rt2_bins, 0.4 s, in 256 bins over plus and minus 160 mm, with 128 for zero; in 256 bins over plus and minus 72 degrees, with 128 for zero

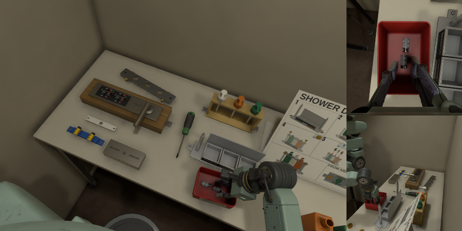R 525 -127 31, -9 30 -95, 96 29 0, 31. Base. Camera 253 -38 797, 47 23 -85, 54 -84 7

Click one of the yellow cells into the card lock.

0 128 128 140 128 128 128 190 128 128 128
